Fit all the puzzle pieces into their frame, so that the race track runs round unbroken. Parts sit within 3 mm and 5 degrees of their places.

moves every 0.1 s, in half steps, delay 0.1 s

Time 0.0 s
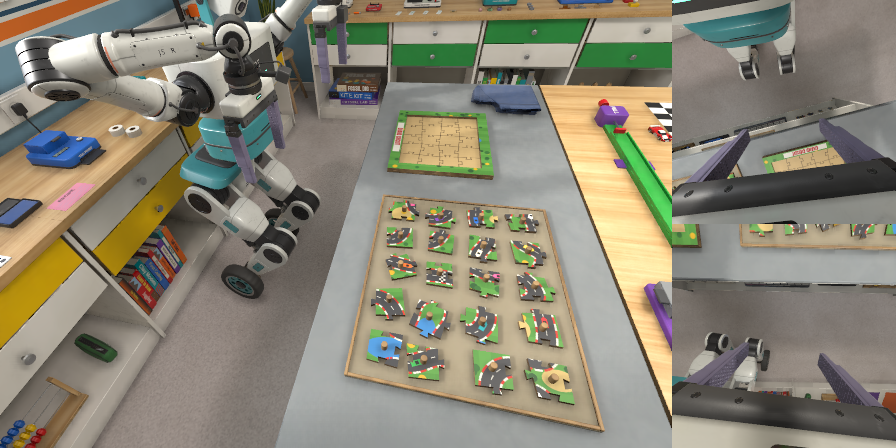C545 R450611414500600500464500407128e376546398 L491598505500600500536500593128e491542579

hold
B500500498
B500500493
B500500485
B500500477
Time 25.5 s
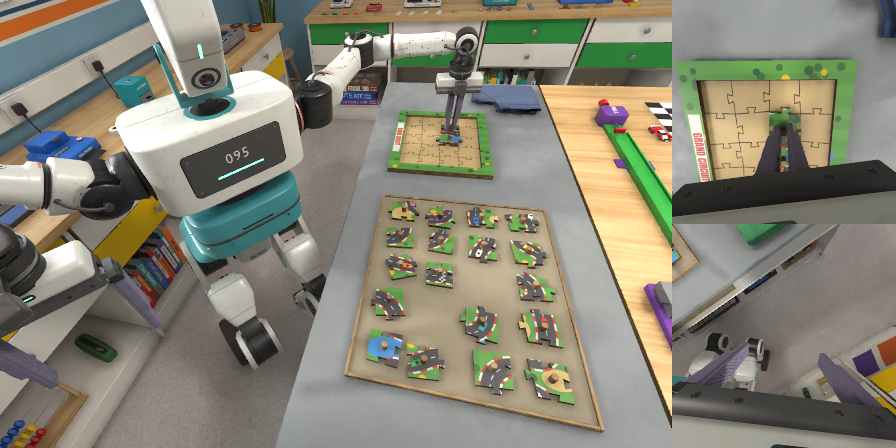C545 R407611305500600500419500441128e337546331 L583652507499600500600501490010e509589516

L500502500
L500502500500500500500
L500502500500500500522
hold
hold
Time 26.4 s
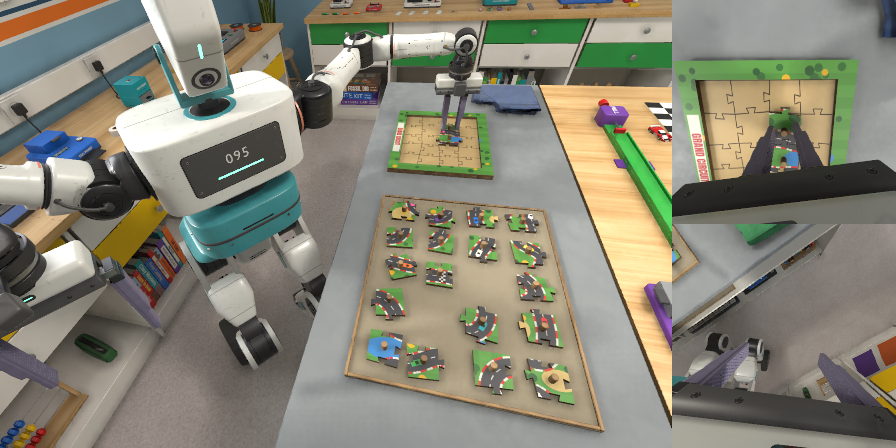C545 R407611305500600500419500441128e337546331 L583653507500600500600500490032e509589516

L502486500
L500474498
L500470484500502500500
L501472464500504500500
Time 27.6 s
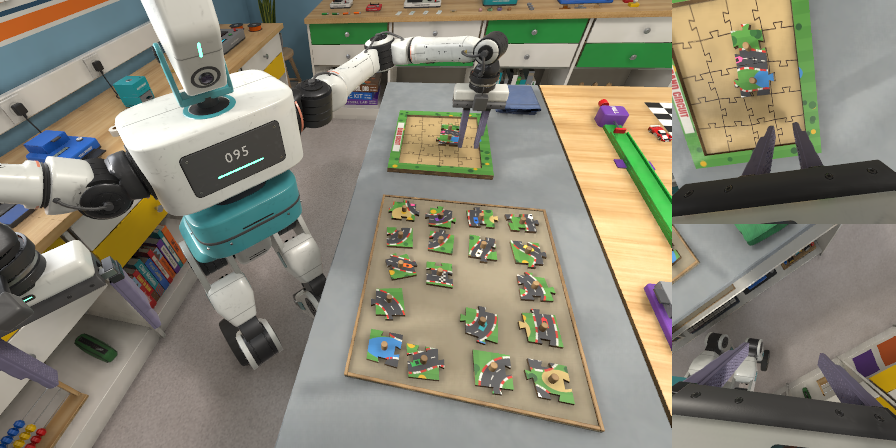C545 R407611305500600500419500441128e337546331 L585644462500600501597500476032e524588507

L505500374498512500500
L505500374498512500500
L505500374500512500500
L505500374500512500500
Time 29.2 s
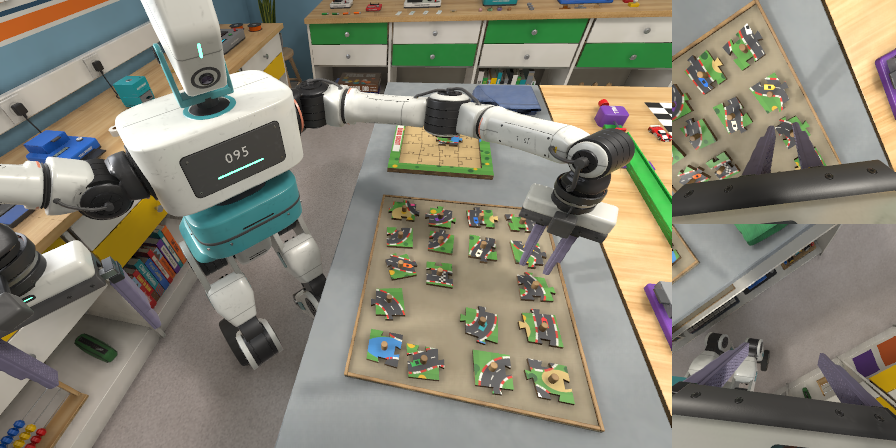C545 R407611304500600500419500441128e337546331 L589645354499600501582501443032e551591418

L505508475
L504504488
L503502496500500500500
hold
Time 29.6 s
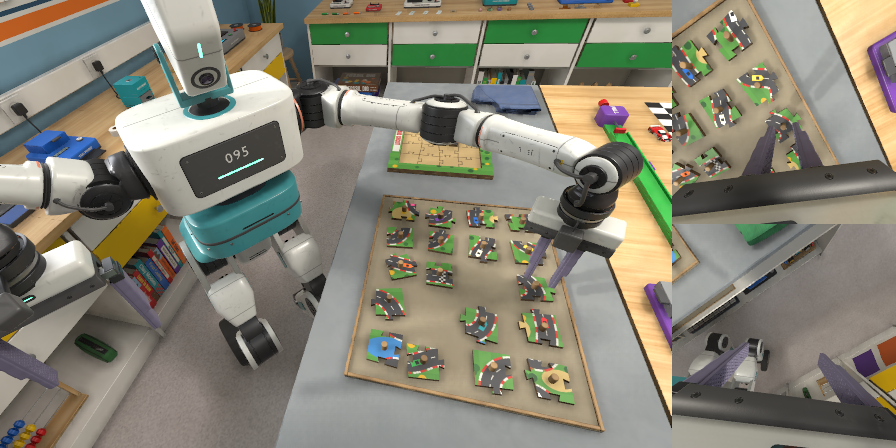C545 R407611305500600500419500441128e337546331 L589646349500600500581500442032e547590410

hold
hold
L500518500
L498534502498500500500
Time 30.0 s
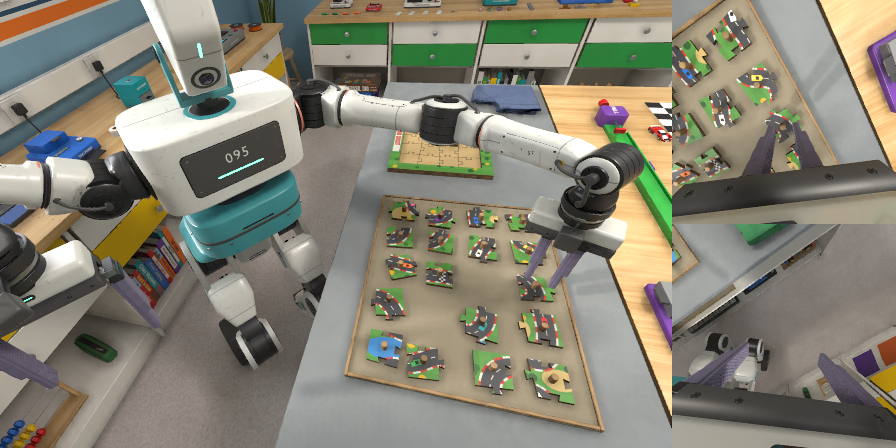C545 R407611305500600500419500441128e337546331 L589647349500600500581500442032e547590409

L500534502
L500520500500500500468
L498510500
hold
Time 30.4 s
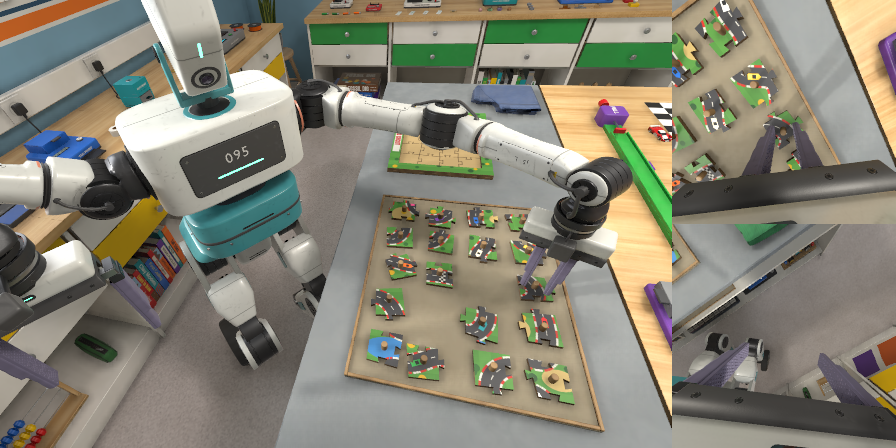C545 R407611305500600500419500441128e337546331 L589652349500600500581500442032e548593411

hold
hold
hold
L502498500
L502486500
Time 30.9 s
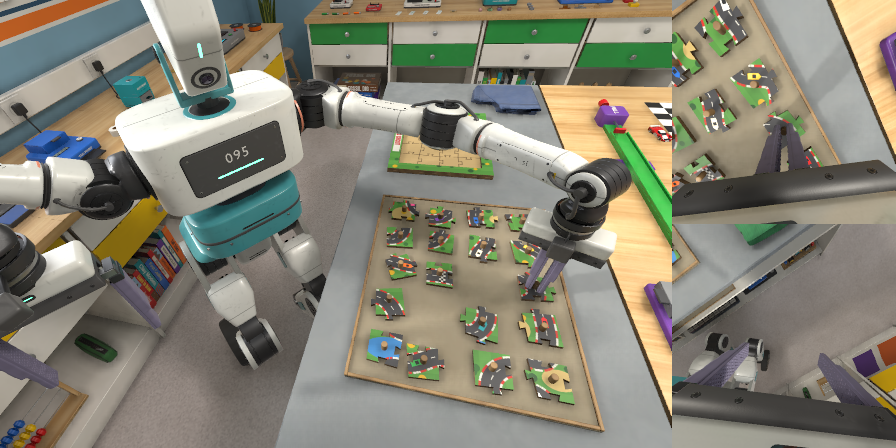C545 R407611305500600500419500441128e337546331 L589653349500600500581500442010e548594411

L500472502500502500500
L496464512500508500500
L495464525500516500500
L492470547500530500500
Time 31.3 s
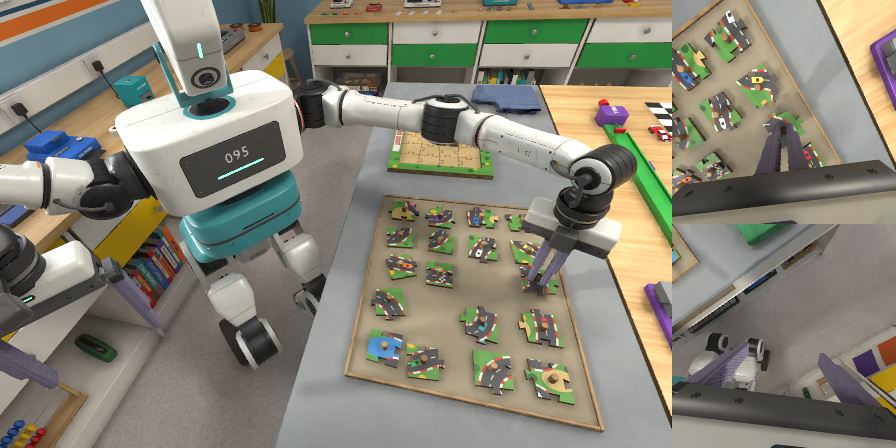C545 R407611304500600500419500441128e337546331 L589648350500600500580500440010e548591413

L488476571500544500500
L485486595500560502500
L481492612502570502500
L480496620502574502500
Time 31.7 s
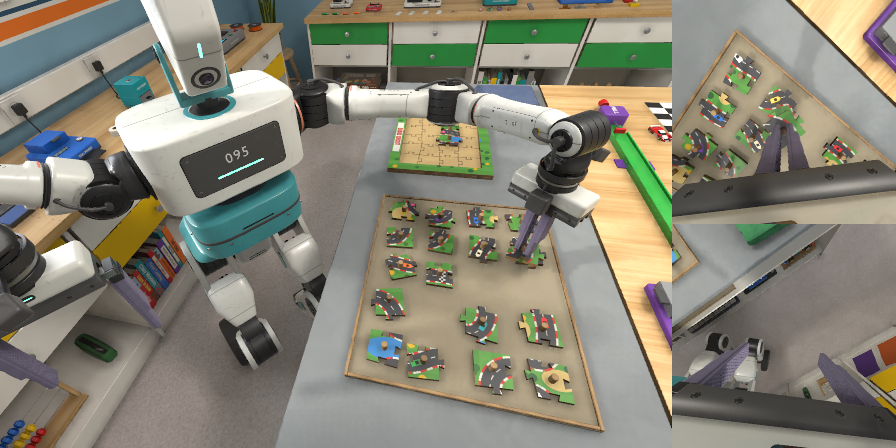C545 R407611304500600500419500441128e337546331 L587642365501600499556499417010e554592432

L480500620502576502500
L480502620502578502500
L480502620502578502500
L480500620501576504500
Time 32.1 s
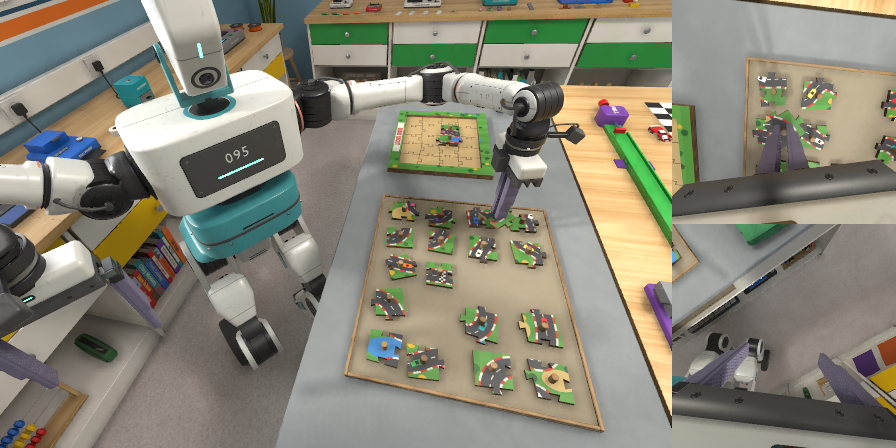C545 R407611305500600500419500441128e337546331 L582642392501600500501500400010e554593460

L480500620502576502500
L480500620502576502500
L480500620502576502500
L482500619500576502500
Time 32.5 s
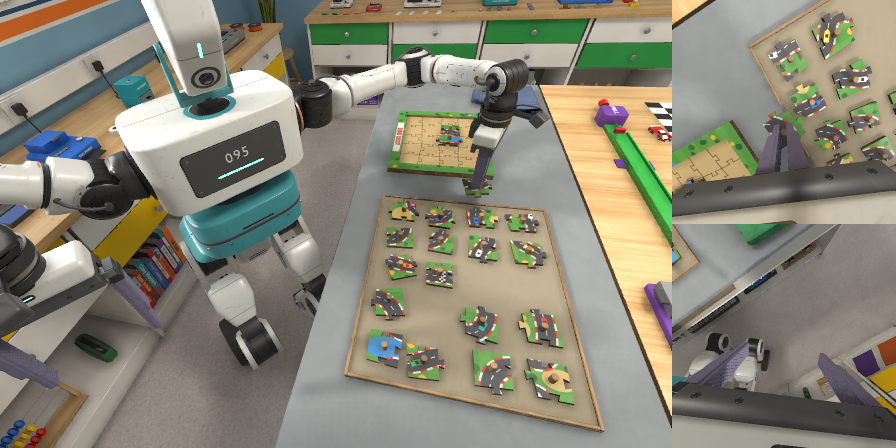C545 R407611305500600500419500442128e337546331 L577642422500600500439500421010e545592484

L482500619500576500500e428494587
L480500618502576500500
L480500618502576502500
L480500618502576502500
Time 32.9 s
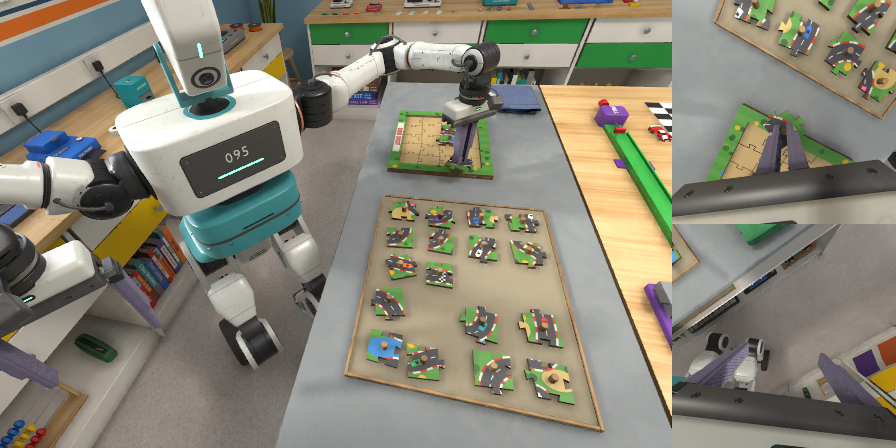C545 R407611305500600500419500441128e337546331 L573642449500600500405500468010e529590504

L480500618500576500500
L482500621502576500500e413486545
L482500617502576500500e425488532
L484502603502568500500e438500524
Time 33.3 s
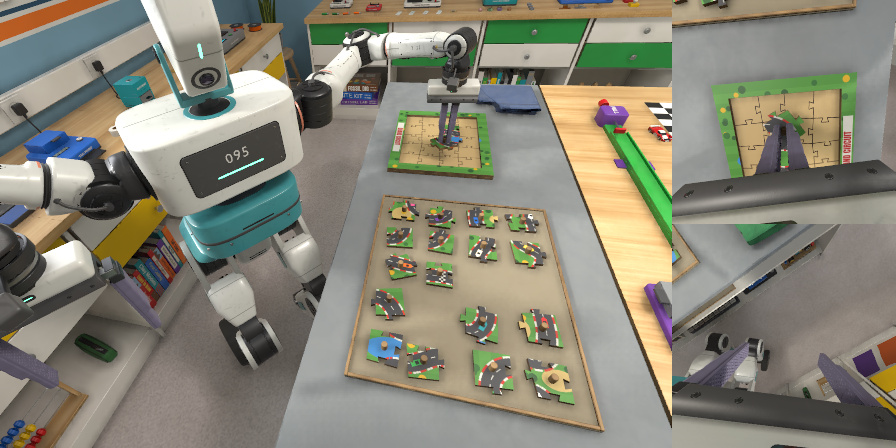C545 R407611305500600500419500441128e337546331 L569642476500600500403500525010e509588516

L486508589502556500500e449508517
L489516567502542500500
L494520544500530500500
L497522524502518500500
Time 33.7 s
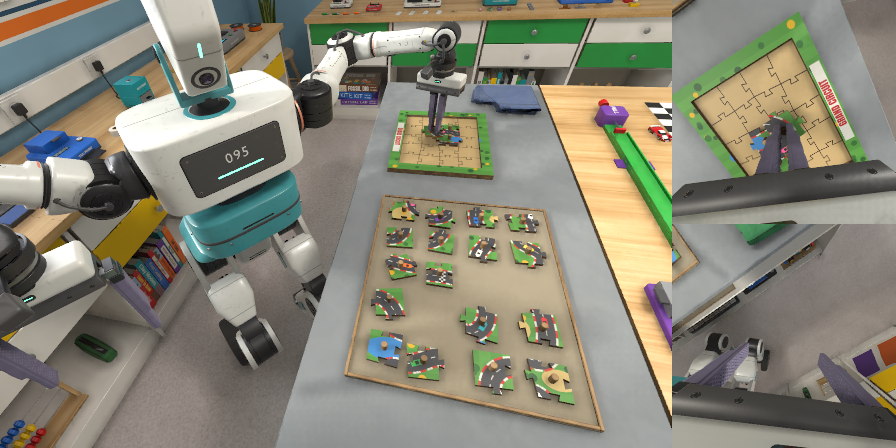C545 R407612305500600500419500442128e337546331 L566644492500600500418500557010e497589520

L499522510502508500500
L500518502
L500512500
L500506500
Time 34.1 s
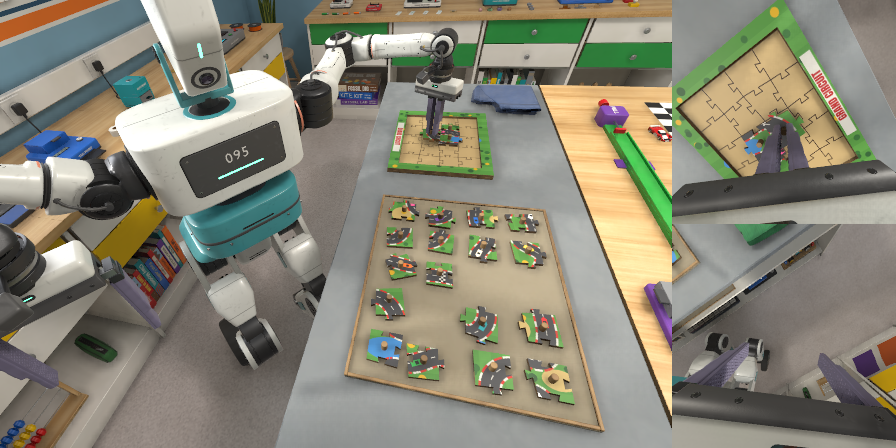C545 R407611305500600500419500441128e337546331 L565649495500600501423499564010e496589521

hold
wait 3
L500502500
hold
L500506502
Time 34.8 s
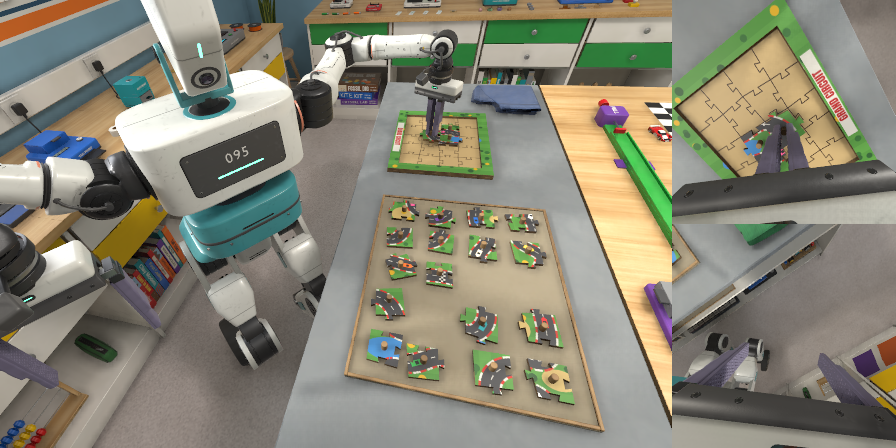C545 R407611305500600500419500441128e337546331 L565650495500600500423499564010e495589521

L500510502
L500512500
L500516500
L500518500
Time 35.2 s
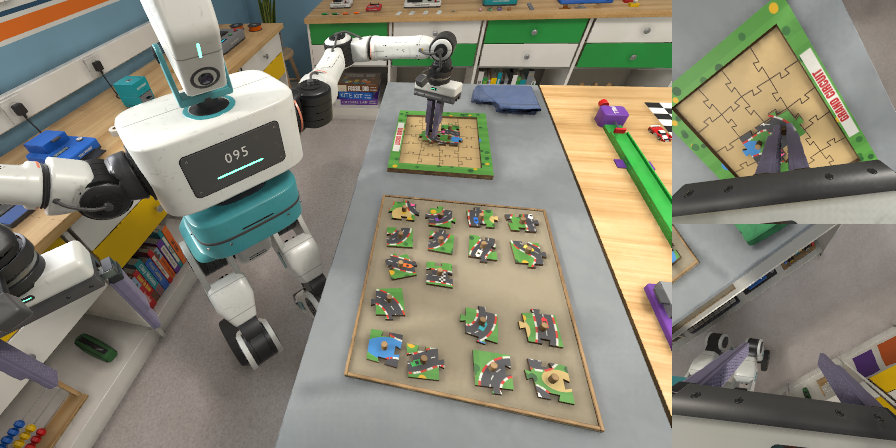C545 R407611304500600500419500441128e337546331 L565651496501600500423500564010e495590521

L500516500500502502500
hold
hold
L500508498
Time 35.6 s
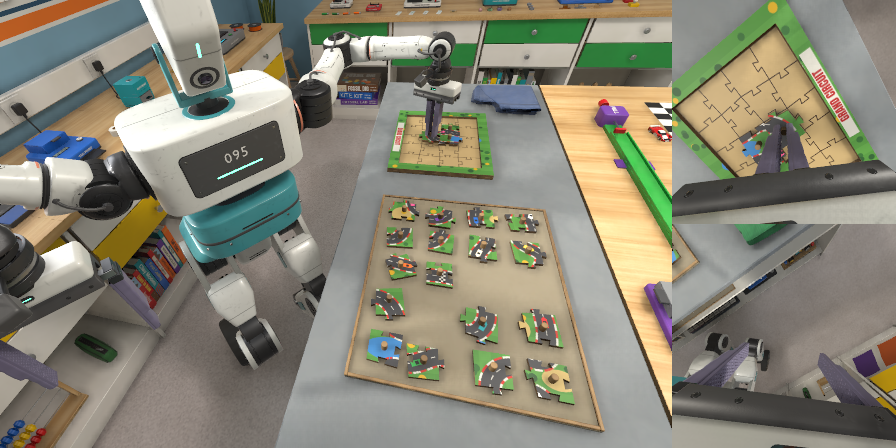C545 R407612304500600500419500441128e337546331 L565651496501600500424501565010e494590521

L500500498
hold
L502500500500502500500
hold
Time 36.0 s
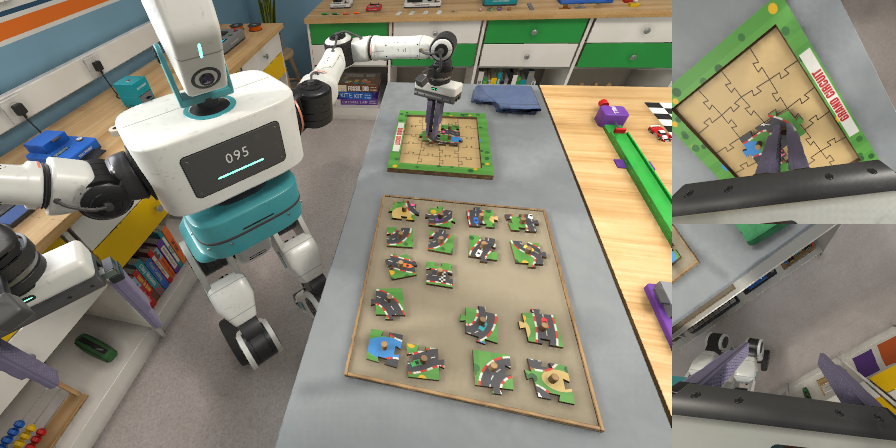C545 R407611305500600500419500442128e337546331 L565651496500600500424500565010e495589521

L500502500
L500514500e502512500
L500526500
L500526500
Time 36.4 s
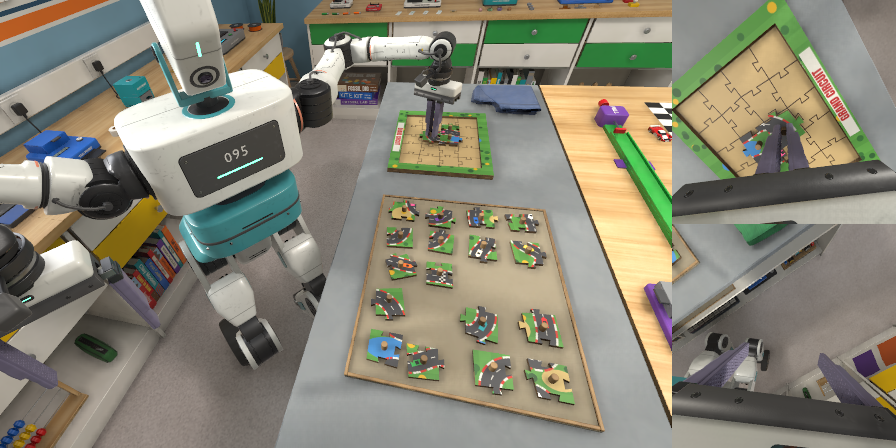C545 R407611304500600500419500441128e337545331 L565651496501600500424501565011e495590521

hold
hold
L502518500
hold
hold
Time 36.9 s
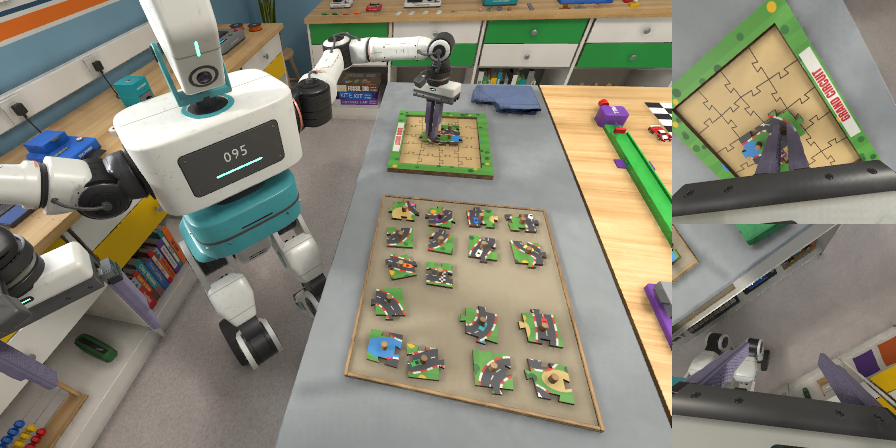C545 R407612304500600500419500441128e336545331 L565651496502600500424501565011e494591521

hold
L500508500
L500500500
L500500498
L498500498
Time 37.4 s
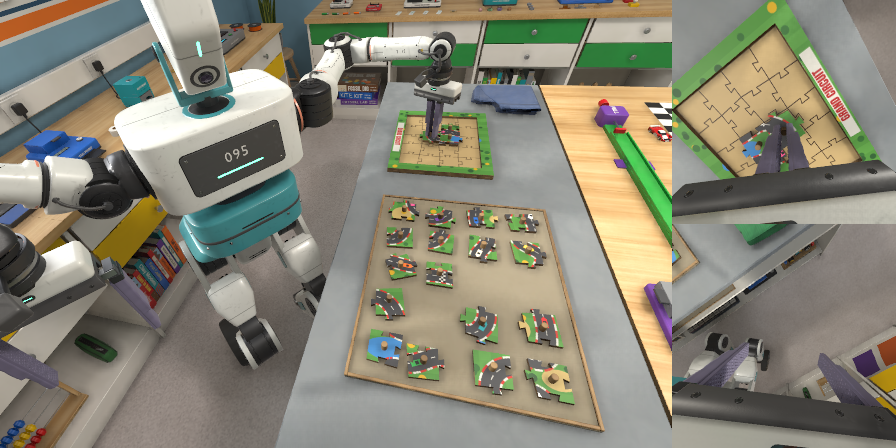C545 R407611305500600500419500442128e336545331 L566651496501600500424501565011e495590521

hold
L498504500
L498514500
L498524500
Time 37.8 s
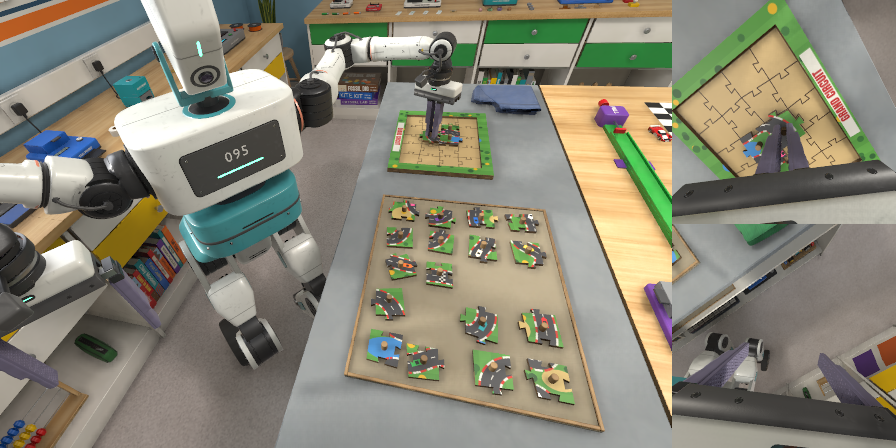C545 R407611304500600500419500442128e337545331 L565651495501600500424500565010e495590521

L500526500
L500524500
L500520500
L500518500
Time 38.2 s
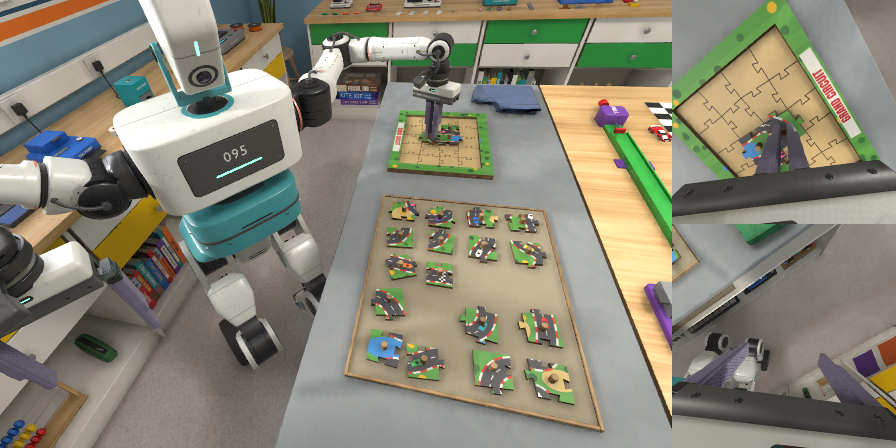C545 R406612304500600500419500441128e336545331 L565651495502600500424502565011e494590521

hold
hold
L500508500
L500500500
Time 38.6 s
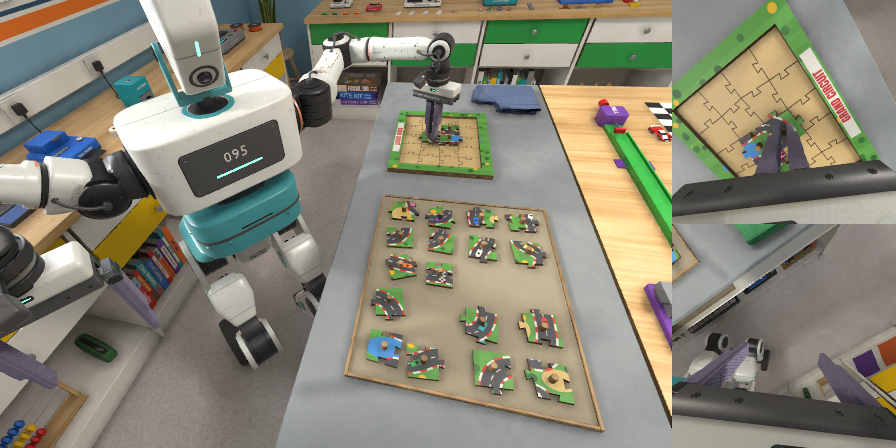C545 R407612304500600500419500441128e336545331 L565651495502600500424502565011e494590521

L502500502
L501502504502498502500
L501502504
L502504502
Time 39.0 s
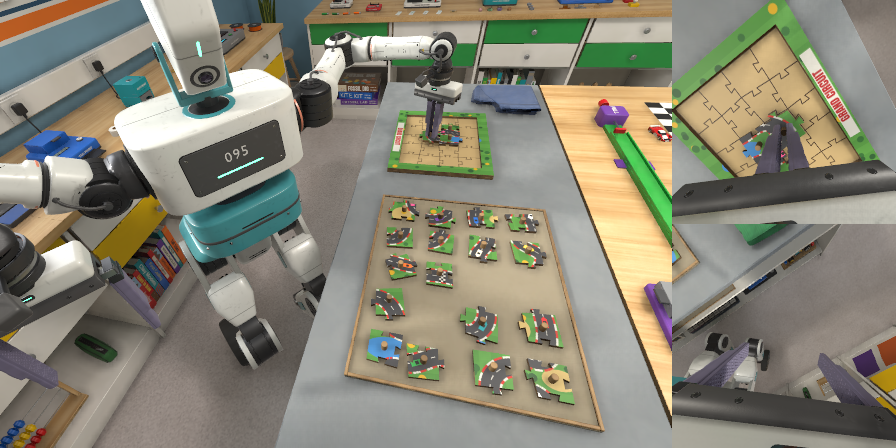C545 R407611304500600500419500442128e336545331 L565651495500600500424500565010e495590521

L502514502
L502524502
L502526502e502514500
L502524502502500502500e500510500
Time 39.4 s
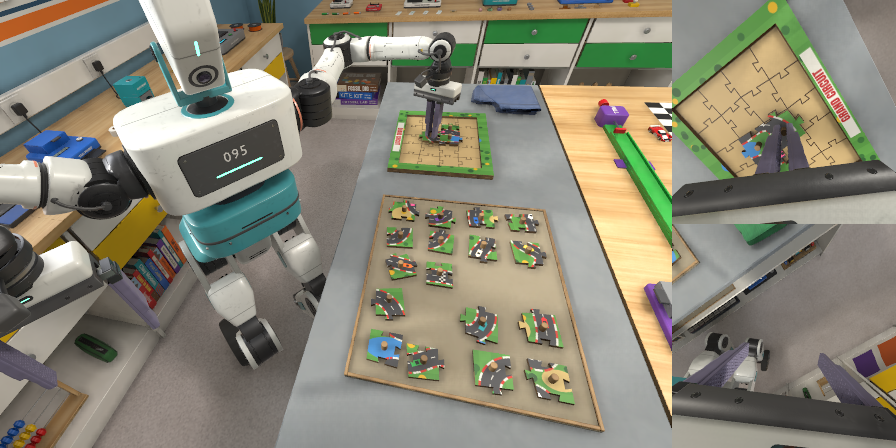C545 R406612304500600500419500441128e337545331 L565651496501600500424501565011e495590521

L502522502
L502518502
hold
hold
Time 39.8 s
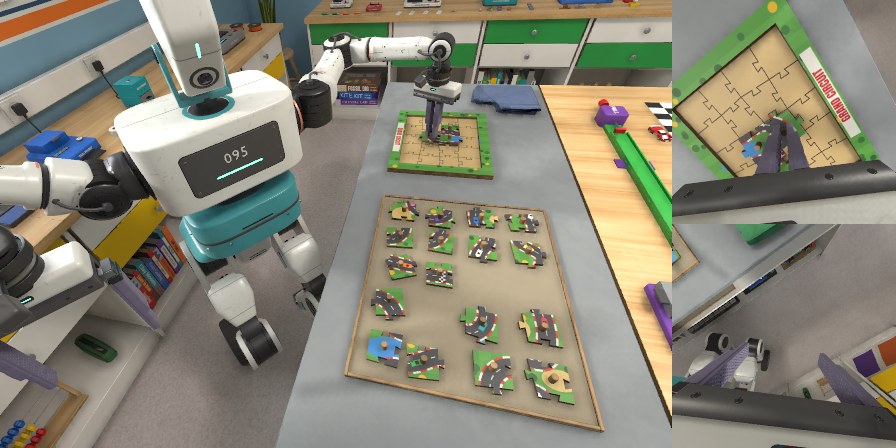C545 R407612304500600500419500442128e337546331 L565651496501600499424501565011e495591521

L502510502
L500502502
L498500500
L498500500502502500500
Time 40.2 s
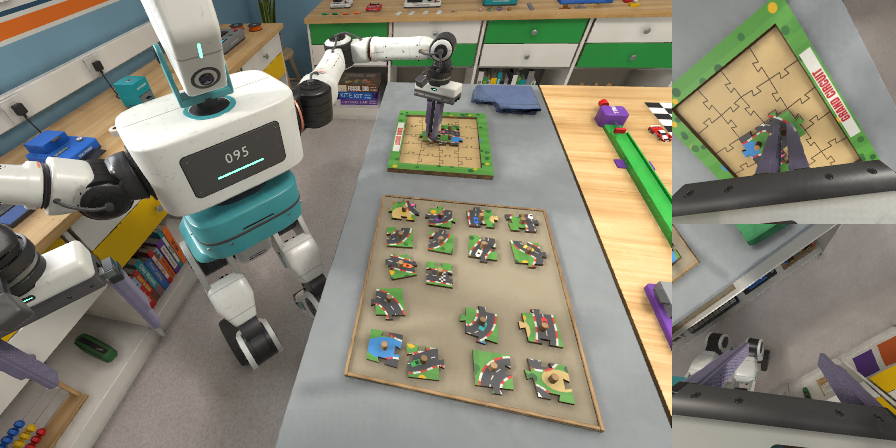C545 R407611305500600500419500442128e337546331 L565651496500600500424500565010e495590521

hold
L500502498
L500512498
L500520500
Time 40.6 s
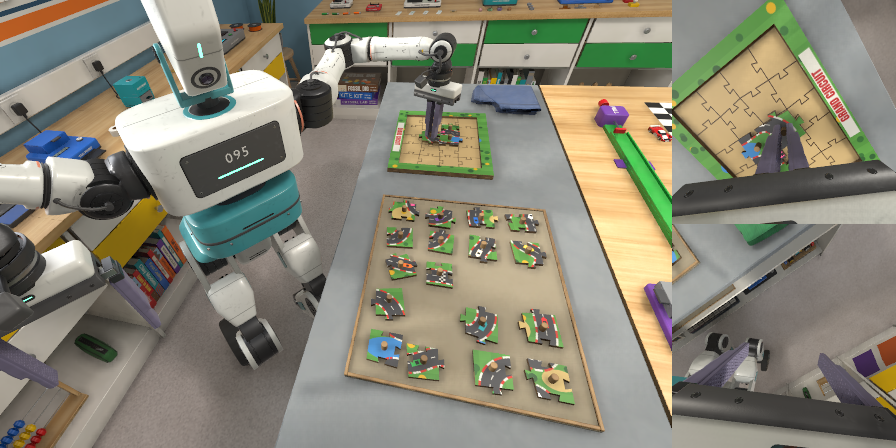C545 R407611304500600500419500441128e337546331 L565652495500600501424500566010e495590521

L500516500
hold
L498508500
L498504500
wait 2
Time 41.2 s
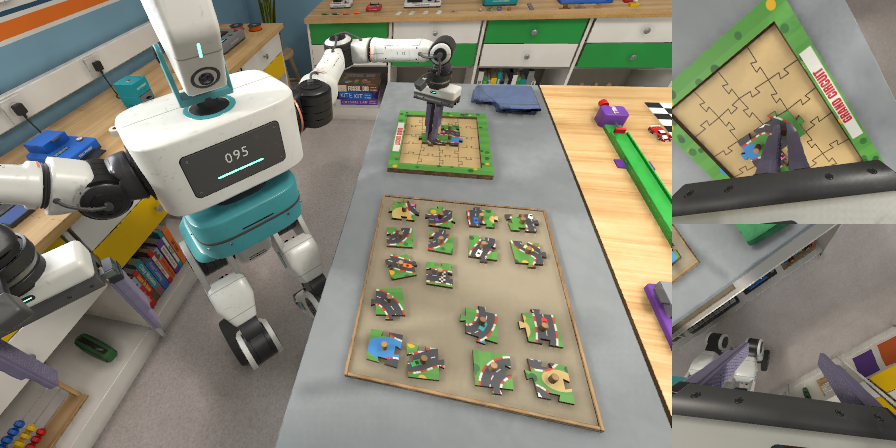C545 R407611304500600500419500441128e337546331 L565653495500600500424500566010e495590521

L498504500500500502522
hold
hold
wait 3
L500496500
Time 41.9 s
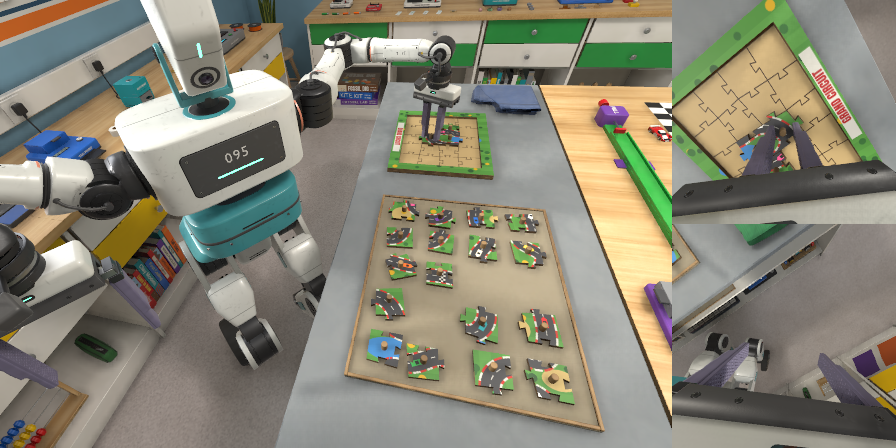C545 R407611305500600500419500441128e337546331 L565653496500600500424500565032e495590521

L500482500
L499472492498496500500e504498499
L497468475498492500500e506502499
L492472453500486500500
